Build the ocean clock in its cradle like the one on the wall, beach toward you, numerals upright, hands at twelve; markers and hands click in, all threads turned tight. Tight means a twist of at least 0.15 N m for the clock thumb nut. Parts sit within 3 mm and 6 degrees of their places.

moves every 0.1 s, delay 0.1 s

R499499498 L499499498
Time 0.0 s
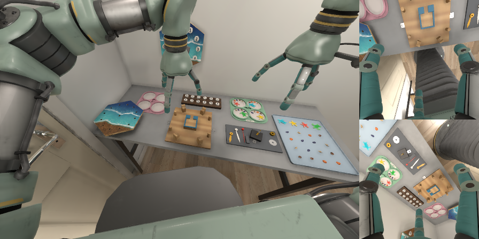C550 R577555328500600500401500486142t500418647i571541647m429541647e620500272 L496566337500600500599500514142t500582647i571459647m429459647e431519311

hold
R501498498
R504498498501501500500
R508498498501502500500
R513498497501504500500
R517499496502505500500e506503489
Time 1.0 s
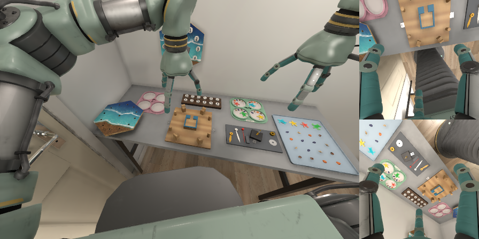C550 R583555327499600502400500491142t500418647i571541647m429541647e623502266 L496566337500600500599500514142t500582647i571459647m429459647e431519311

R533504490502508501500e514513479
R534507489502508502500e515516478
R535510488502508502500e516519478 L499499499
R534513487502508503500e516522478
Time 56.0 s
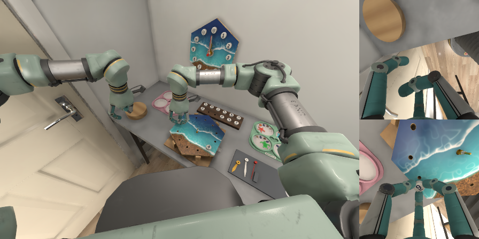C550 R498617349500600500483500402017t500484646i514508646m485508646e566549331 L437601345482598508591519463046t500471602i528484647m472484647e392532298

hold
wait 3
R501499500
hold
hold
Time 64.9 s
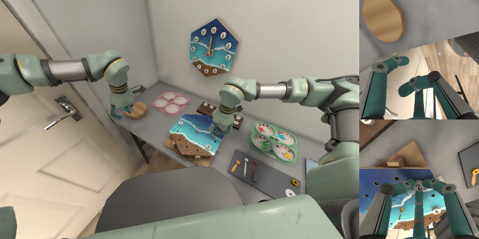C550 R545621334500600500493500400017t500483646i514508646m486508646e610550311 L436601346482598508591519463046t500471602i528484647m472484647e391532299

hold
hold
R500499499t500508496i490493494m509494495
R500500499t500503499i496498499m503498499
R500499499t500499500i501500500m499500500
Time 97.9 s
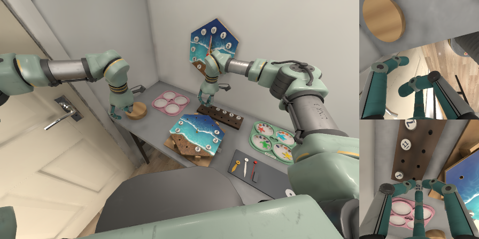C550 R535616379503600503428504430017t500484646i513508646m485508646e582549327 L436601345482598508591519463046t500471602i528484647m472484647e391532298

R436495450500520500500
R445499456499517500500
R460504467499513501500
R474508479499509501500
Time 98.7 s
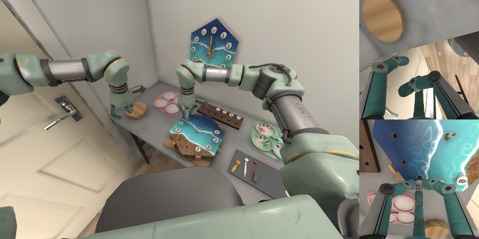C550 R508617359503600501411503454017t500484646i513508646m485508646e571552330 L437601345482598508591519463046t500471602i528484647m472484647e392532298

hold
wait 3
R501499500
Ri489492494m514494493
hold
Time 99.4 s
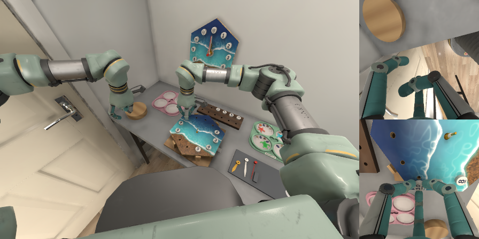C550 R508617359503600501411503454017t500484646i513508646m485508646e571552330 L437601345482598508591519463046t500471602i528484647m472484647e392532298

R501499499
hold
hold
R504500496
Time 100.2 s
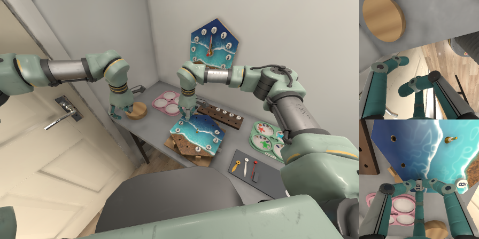C550 R509618358503600501411503454017t500484646i514507646m486509646e573553330 L437601345482598508591519463046t500471602i528484647m472484647e392532298

R501505499
R500505499
R500504499
hold
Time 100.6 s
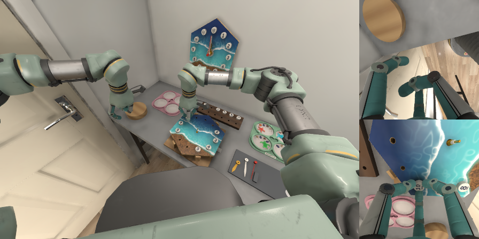C550 R510620358503600501412503453017t500484646i514508646m485508646e573554330 L437601345482598508591519463046t500471602i528484647m472484647e392532298

hold
hold
R500500499t500507497i491494495m510495495
Rt500502499i497498498m503498498
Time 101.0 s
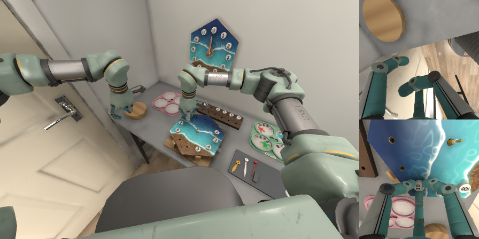C550 R510621358503600501412503453016t500484646i514508646m485508646e573554330 L437601345482598508591519463046t500472602i528484647m472484647e392532299

Rt500499500i501500500m499500500
R501498499t500498500i501501500m498501500
R501492499t500497500i502502500m497501500
R503485500t500496500i503502500m496502500
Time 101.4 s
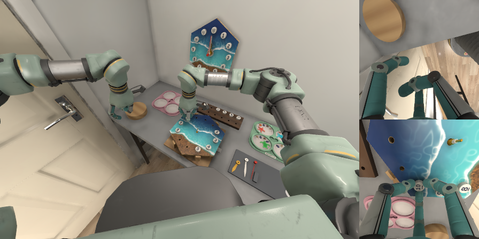C550 R510621358503600501412503453020t500482646i516508647m484510646e573554330 L437601346482598508591519463046t500471602i528484647m472484647e392532299

R511482504t500495500i505503500m495503500
R522483511m497502500
R537488519
R550494526500500501500t500499500
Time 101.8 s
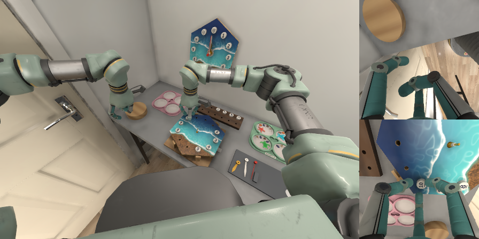C550 R512617359503600501412503453030t500477646i520511647m479512646e575552329 L437601345482598508591519463046t500472602i528484647m472484647e392532298

R561498532500501501500
R568500536500501501500
R572501538500501501500
R573503538500501501500
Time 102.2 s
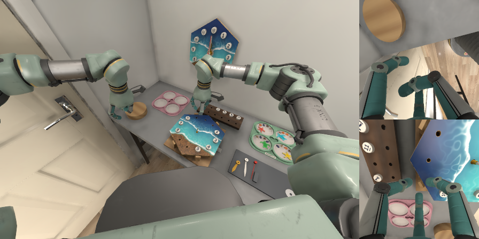C550 R529616369502600501411502454032t500476646i521512647m479512646e585550326 L437601345482598508591519463046t500471602i528484647m472484647e392532298

R570509537500501501500
R564517533
R548527524
R531534515500501500500
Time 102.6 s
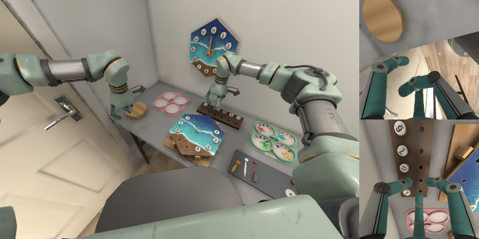C550 R551618381500600500411500455032t500476646i521512647m479512646e592551323 L436601345482598508591519463046t500472602i528484647m472484647e391532299

R515533507
R506526502
R501515500
hold
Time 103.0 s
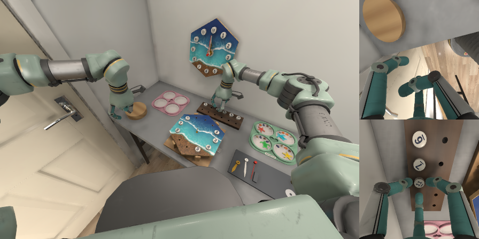C550 R560629385500600499410500456032t500476646i521512647m479512646e591557323 L436601345482598508591519463046t500471602i528484647m472484647e391532298

hold
hold
hold
hold
hold
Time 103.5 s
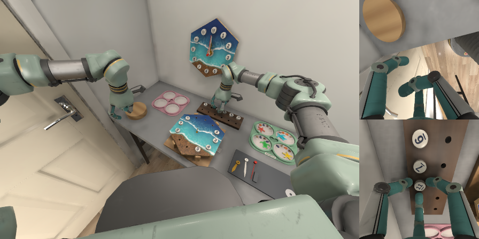C550 R560631385500600500410500456032t500476646i521512647m479512646e591558323 L436601345482598508591519463046t500471602i528484647m472484647e391532298

R499498498
R499498497
hold
R499498498
hold
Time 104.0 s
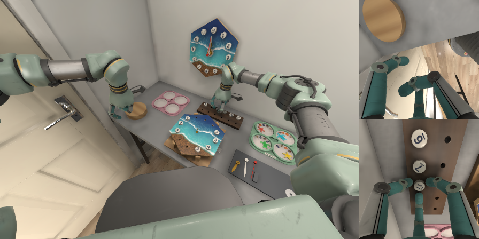C550 R559631385500600500410500456032t500476646i521512647m479512646e591558323 L436601345482598508591519463046t500472602i528484647m472484647e391532298

hold
R499499499t500504500i495497500m504498500
R500500498
Rt500504500
R500500498t500504500i495497499m504498500
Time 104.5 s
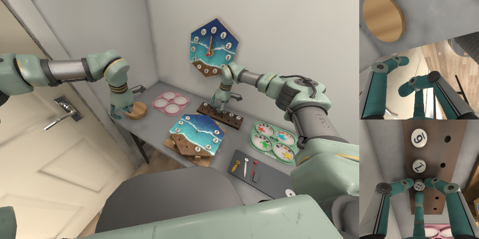C550 R559631385500600500410500456025t500479646i517510647m482511646e591558323 L436601345482598508591519463046t500472602i528484647m472484647e391532298

Rt500504500i495497500m504498500
R499498499t500504500m504498500
R499493499t500501499i497498498m502498498
R499486498500499500500t500505497i492496495m507495496
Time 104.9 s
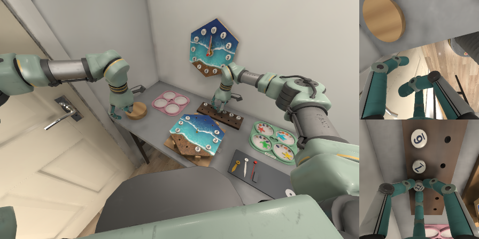C550 R559631385500600500410500456020t500482647i515508647m484510647e591559323 L436601345482598508591519463046t500471602i528484647m472484647e391532298

R497475497500495500500t500510495i487493492m512493493
R493466494500491500500m513493493
R481462487500487500500
R468463478500484500500
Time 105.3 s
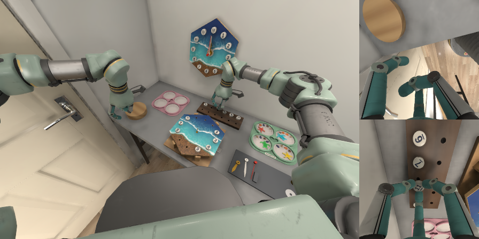C550 R558624384500600500413500451017t500483646i513508646m485509646e592555322 L436601345482598507591519463046t500472602i528484647m472484647e391532298

R452472468500481500500
R440481461500478500500
R433488457500477500500
R432492456500477500500
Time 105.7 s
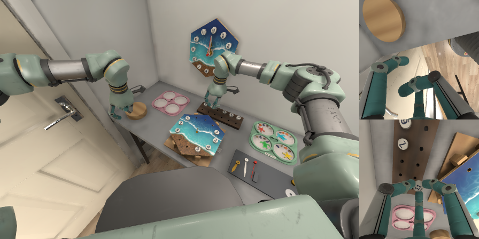C550 R543616375500600500425500434017t500483646i513508646m485509646e592549323 L436601345482598508591519463046t500471602i528484647m472484647e391532299

R438495460500479500500
R447499465500482500500
R462504474500486500500
R476508483499491501500
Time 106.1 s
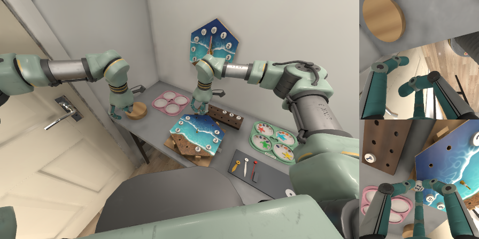C550 R524615363501600501442501419017t500483646i513508646m485509646e585548326 L437601346482598508591519463046t500471602i528484647m472484647e392532299

R488507491499495501500
hold
hold
hold
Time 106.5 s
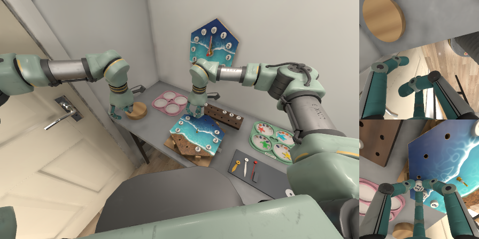C550 R520617360500600500447500415017t500483646i513508646m485509646e582550327 L437601345482598508591519463046t500471602i528484647m472484647e392532298

R500499498
hold
R503500498
R507502499
R509504499
R508506499
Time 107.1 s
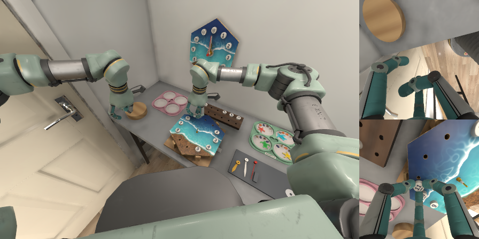C550 R520617360500600500447500415017t500483646i513508646m485509646e582550327 L437601345482598508591519463046t500471602i528484647m472484647e392532298

R504506498
R502506498
R500505499
R500504499
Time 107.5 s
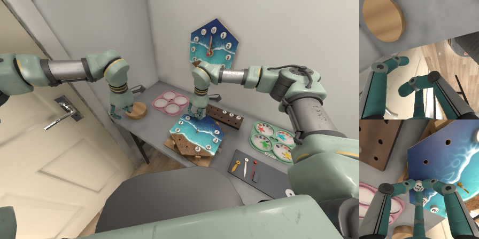C550 R522619360500600500447500415017t500483646i513508646m485509646e584551326 L436601345482598508591519463046t500472602i528484647m472484647e391532298

R500503499
hold
hold
hold
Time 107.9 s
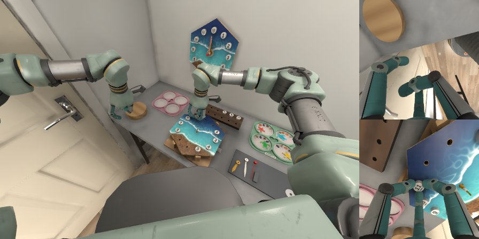C550 R522621360500600500447500415017t500483646i513508646m485509646e584552326 L436601345482598508591519463046t500471602i528484647m472484647e392532298

hold
Rt500505498i494496497m506497497
Rt500501500i499500500m501500500
Rt500498500i501501500m499501500
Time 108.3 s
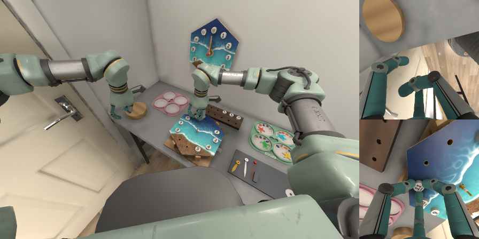C550 R522621360500600500447500415017t500483646i514508646m485509646e584552326 L436601345482598508591519463046t500471602i528484647m472484647e392532298

R500497499t500497500i502501500m498501500
R500492499t500496500i503502500m497502500
R501486500500501500500t500496500i503502500m497502500
R505483508501505500500i505503500
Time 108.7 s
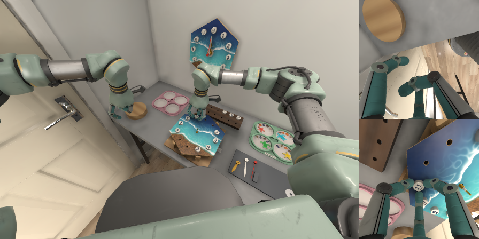C550 R522620360500600500447500415024t500479646i516509646m482511646e584552326 L436601345482598508591519463046t500472602i528484647m472484647e392532298

R511483519501511500500t500498500m498501500
R518488534501518499500
R524493546501523499500
R530498557501528499500t500499500m499500500
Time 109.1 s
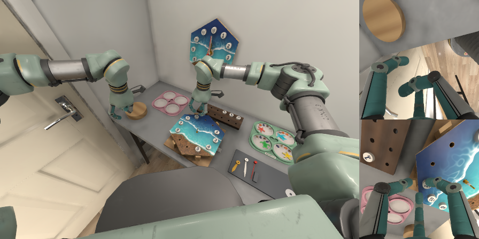C550 R526616367500600500437500422031t500476646i520512646m480512646e584549326 L436601346482598508591519463046t500471602i528484647m472484647e392532299

R534502563502531500500
R535510564502533500500
R532519559503532500500
R524528544503529499500
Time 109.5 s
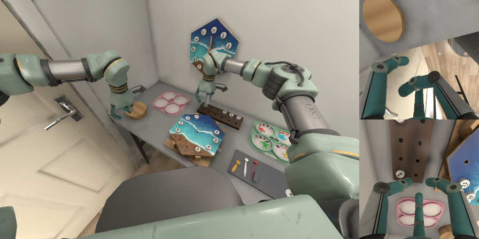C550 R536617387501600501415501447032t500476646i521512646m479512646e578550328 L436601345482598508591519463046t500472602i528484647m472484647e392532298

R516534527503524499500
R508532512502516499500
R504526504
R501515500
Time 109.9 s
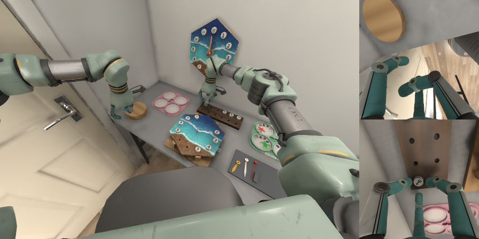C550 R541627396502600502405503470032t500475646i521512646m479512646e570557330 L437601345482598508591519463046t500471602i528484647m472484647e392532298

hold
hold
hold
hold
R500500497t500503500i497498500m503499500
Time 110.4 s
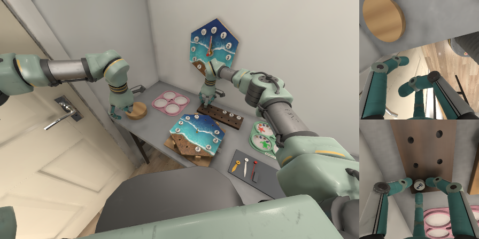C550 R541631397502600503404503472032t500475646i521512646m479512646e568560330 L436601345482598508591519463046t500471602i528484647m472484647e392532298

R500501497t500504500i496498500m504498500
Rt500504500i496498500
Rt500504500i496498500m504498500
Rt500504500i496498500m504498500
